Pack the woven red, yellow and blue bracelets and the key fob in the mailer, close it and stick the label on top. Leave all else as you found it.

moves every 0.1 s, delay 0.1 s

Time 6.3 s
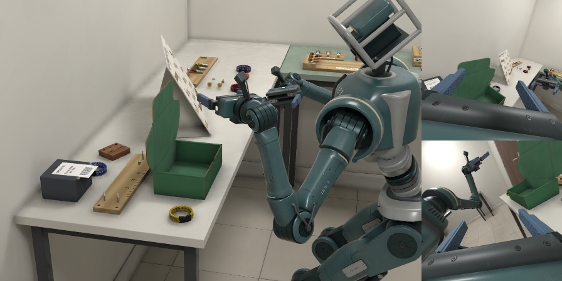C525 R556698746466507406410528534110e642726814 L508653657454507589589509545110e555721601

hold
R500497500 L500497500
R500491500e500491500 L500491500e500491500
R500482500e500482500 L500482500e500482500
R500476500e499477500 L500476500e499476499
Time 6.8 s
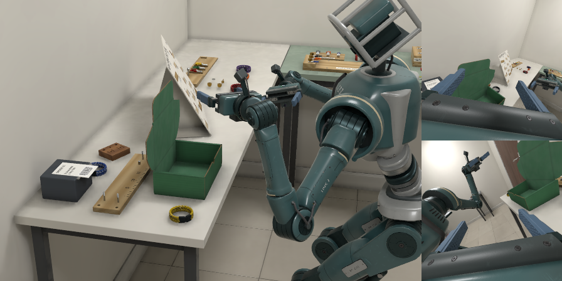C525 R556694746466506406410528534110e642722814 L508649657454507589589509545110e555717601

R500474500e498477501 L500474500e498474498
R500476500e499477501 L500476500e499476499
R500478500e500478500 L500478500e500478500
R500480500e501479500 L500480500e501480501
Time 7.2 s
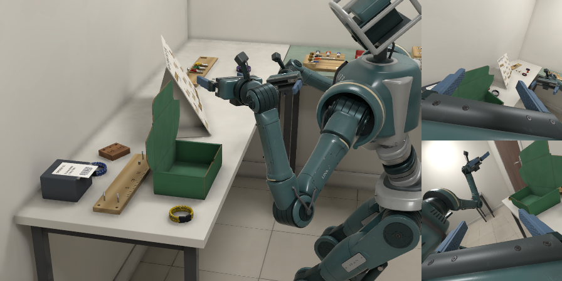C525 R557684746466507406410528534110e641713814 L508638657454507589589509545110e554707600

R500484500e502480498 L500484500e502483503
R500492500e503487498 L500491500e503491503
L500498500
hold
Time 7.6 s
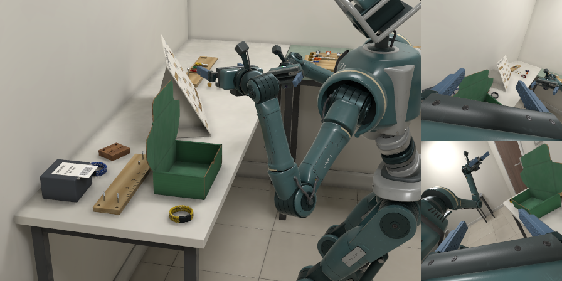C525 R557680746466507406410528534110e642707814 L508634657454507589589509545110e555702601

hold
hold
hold
R499499500
R497500501501501502500
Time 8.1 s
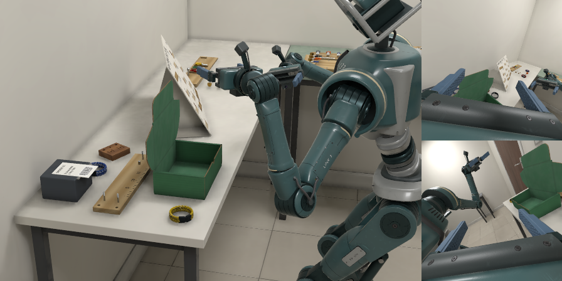C525 R556679746466506406410528534110e642707814 L508634657454507589589509545110e555702601

R493502503503503504500
R488503505504505506500
R483504506506507508500
R479504508508509510500
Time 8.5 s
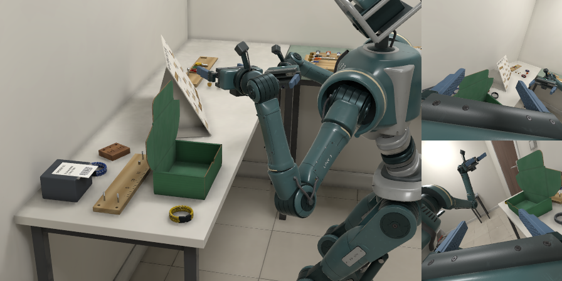C525 R552681748459509409411519542110e641708814 L508634657454507589589509545110e555702601

R475504511510510513500e496497503
R471504514512512516500e495496503
R468504517514513518500e495496502
R467502519516514520500e494497501
